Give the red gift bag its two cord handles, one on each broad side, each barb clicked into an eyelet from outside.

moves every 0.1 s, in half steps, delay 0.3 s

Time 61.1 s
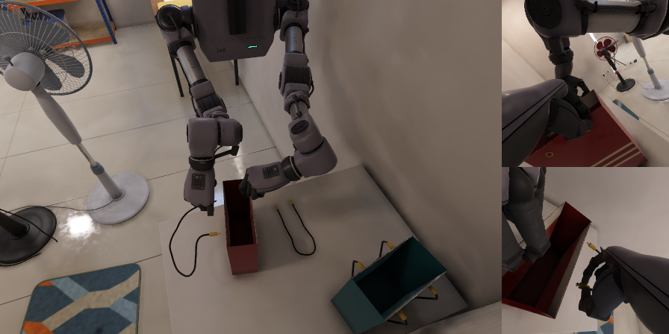C552 R469665352494598517493517402000t514536608i521554610m505545563r488543556l472541551e465651437 L498659358466594497594534509000t514460624i521448625m505448624r488458556l473461552e534625438

hold
R504500502
R507500502500502500500
R510500502500504500500
R510500502500504500500
R510500502500504500500
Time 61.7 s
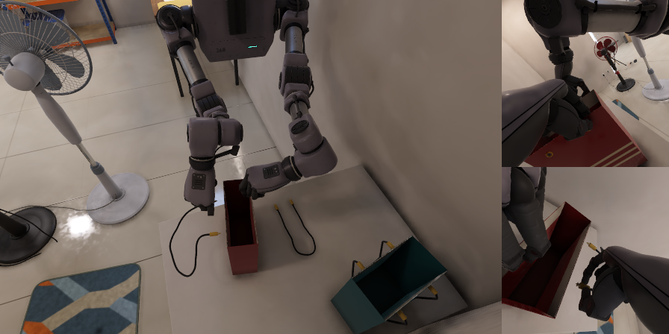C552 R469665352495598517491517402000t514536608i521554610m505545563r488543556l472541551e465651437 L498659358466594497594534509000t514460624i521449625m505448624r488457556l472460551e534625438

R510500502500506500500t508519490 Lt506467482m500512493
R511500503500506500500
R514500503500506500500
hold
R511500503
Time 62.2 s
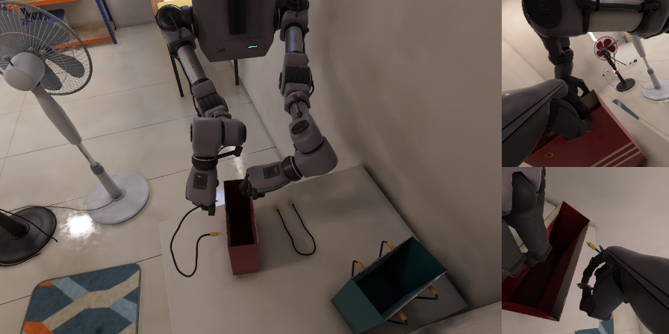C552 R470665352495598517487516402000t513537608i521554611m505545563r488543556l472541551e466651438 L499659358466594497594534509000t514460624i521449625m505448624r488457556l472460551e534625438

Rt509519489i499479481
hold
hold
hold
R513500502500504503500
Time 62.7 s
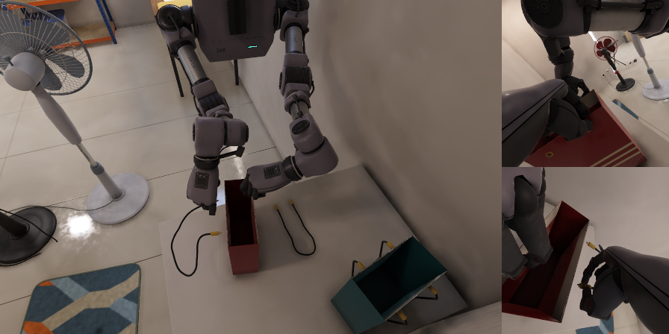C552 R471665352495598517485516403000t513538608i521554610m505545563r488543556l472541551e467651438 L499659358466594497594534509000t514461624i521449625m505449624r488457556l472460551e534625438

R514498503498508507500
R515498505498508510500 Lm500510494
R513498505498508510500
R511498503498508510500
R511498503498508510500
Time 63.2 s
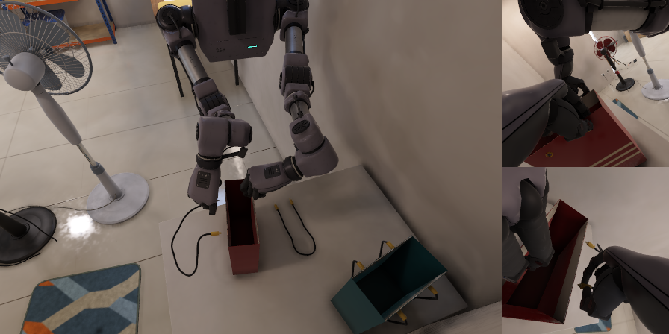C552 R471665353492598517479515403000t513538608i521554610m505545563r488543556l472541551e469650438 L499659358466594497594534509000t514461624i521450625m505449624r488457556l472460551e535625438

Rt510518490i499478481
R507500502500500503500
hold
hold
hold
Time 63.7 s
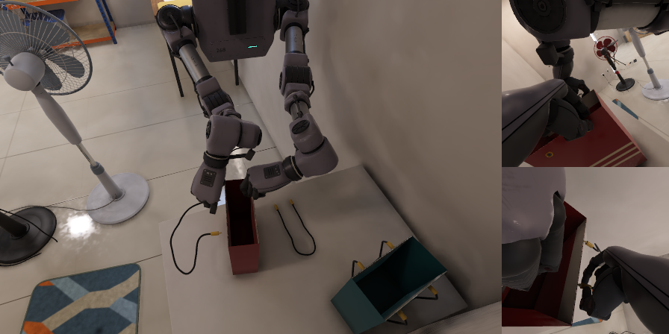C552 R472664353486598517473512404000t513538608i521554610m505545563r488543556l472541551e471649439 L499659358466594497594534509000t514461624i521449625m505449624r488457556l472460551e534625438

R500500500
R494500500
R490500498
R487500498
R489500500 Lt506466482i499517491m500511494
R490502498
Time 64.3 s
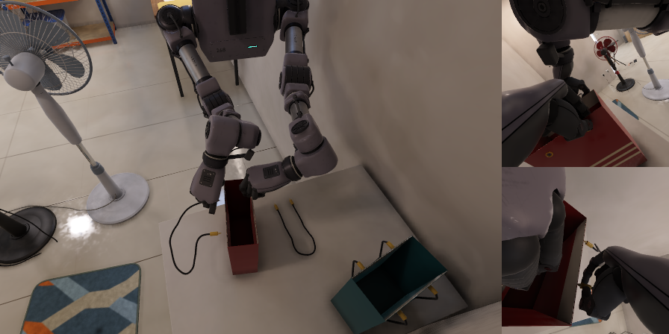C552 R471664353486598517474513404000t514537608i521554610m505545563r488543556l472541551e470649439 L498659358466594497594534509000t514460623i521449625m505448624r488457556l472460551e534625438

R493500498
Lt506469483i498520490m500513493
hold
hold
hold
